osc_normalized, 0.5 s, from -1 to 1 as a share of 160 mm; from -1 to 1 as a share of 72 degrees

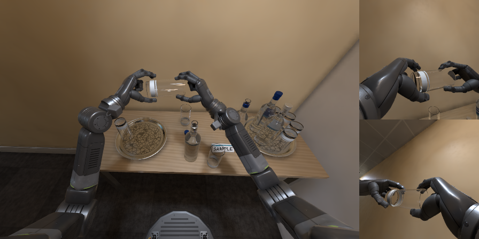R 523 2 392, 39 91 -15, 34 1 94, 56, tips 16 12 125, 24 84 126, 7 84 125, -10 43 56, -22 42 51. L 511 103 401, 52 -73 -44, -71 -7 -70, 76, tips 15 -1 125, 23 -92 126, 7 -92 125, -10 -40 66, -21 -39 60. Base. Head 0 47. Camera 76 0 699, 67 0 -74, 0 -100 0

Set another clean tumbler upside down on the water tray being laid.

[0.000, 0.000, 0.000, 0.000, 0.000, 0.000, 0.14, 0.000, 0.000, 0.000, 0.000, 0.000, 0.000, 0.000, 0.000, 0.000, 0.000, 0.000, 0.000, 0.000, 0.000, 0.000, -0.001, 0.003, 0.000, 0.000, 0.000, 0.000, -0.35, 0.001, -0.036, -0.003, 0.000, 0.033, 0.000, 0.000, 0.041, 0.000, 0.000, 0.000, 0.000, 0.000, 0.000, 0.000, 0.000, 0.000, 0.000, 0.000, 0.000]
